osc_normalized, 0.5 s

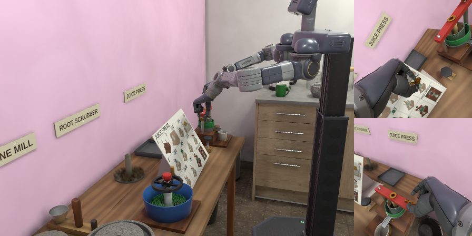R 521 -262 240, 6 54 -84, 100 -3 5, 15, tips 15 26 124, 15 68 125, 7 44 74, -10 40 66, -21 39 59. L 537 71 226, 6 11 -99, -87 50 0, 6, tips 15 -30 124, 16 -59 126, 7 -44 66, -10 -42 59, -21 -41 53. Base. Camera 400 1637 725, 16 -94 -30, -99 -16 -4

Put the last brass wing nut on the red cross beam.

[0.000, -0.002, -0.001, 0.000, 0.000, 0.000, 0.70, 0.000, 0.000, 0.000, 0.000, 0.000, 0.000, 0.000, 0.000, 0.000, 0.000, 0.000, 0.000, 0.000, 0.000, 0.000, 0.057, -0.729, 0.064, 0.008, -0.005, -0.021, 1.00, 0.000, 0.000, 0.000, 0.000, 0.000, 0.000, 0.000, 0.000, 0.000, 0.000, 0.000, 0.000, 0.000, 0.000, 0.000, 0.000, 0.000, 0.000]
